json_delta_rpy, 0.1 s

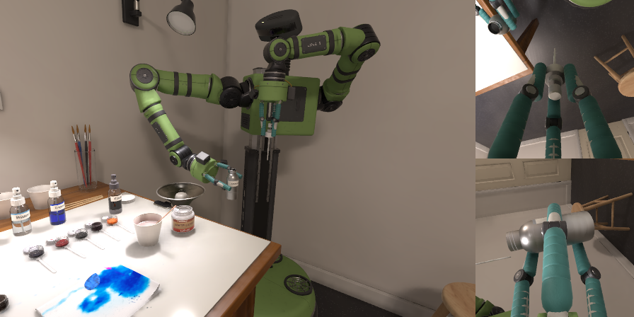R 328 -243 95, 71 66 -24, 19 -51 -84, 50. L 322 -136 259, 0 -1 -100, -74 68 -1, 24. Camera 1050 -419 353, -94 24 -23, 24 97 5

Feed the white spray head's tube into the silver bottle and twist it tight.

{"right": {"position": {"x": -2.5, "y": 21.4, "z": -1.2}, "rotation": {"roll": -0.1, "pitch": 0.1, "yaw": 2.0}, "grip": 0.12}, "left": {"grip": 0.00}}
